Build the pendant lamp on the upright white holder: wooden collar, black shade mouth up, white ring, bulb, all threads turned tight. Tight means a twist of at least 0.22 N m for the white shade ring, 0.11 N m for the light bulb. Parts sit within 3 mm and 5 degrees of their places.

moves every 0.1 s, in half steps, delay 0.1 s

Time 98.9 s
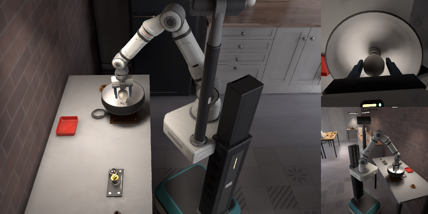C542 R453765567501600500598499519067e515639550

R500500500500406500500
R500500500500434500500
R500500500500466500500
hold
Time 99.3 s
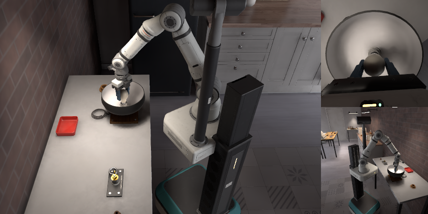C542 R453765566501600500558499582057e515639550

R504500501500498500500
hold
hold
R504500501500502500500
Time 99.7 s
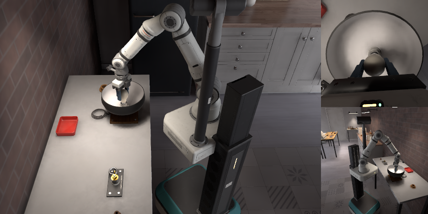C542 R453765566501600500552499585056e515639550

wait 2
R504500501500522500500
R504500501500546500500
R504500501500578500500
R504500501500604500500
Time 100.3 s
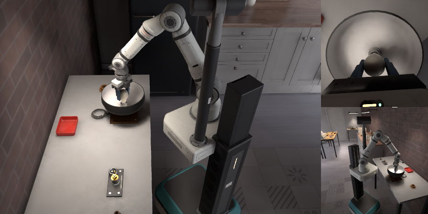C542 R453765566501600500568499573056e515639550

R504500501500618500500
R504500501500622500500
R504500501499622501500
R504500501499622501500
